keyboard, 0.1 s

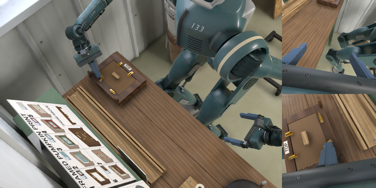R -303 1253 779, 34 78 -53, -84 0 -55, 0. L 242 1201 487, -69 56 46, 59 7 80, 110. Base. Camera 1307, -8 88 47, 100 9 0

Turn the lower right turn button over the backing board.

R> d4 f1 s2
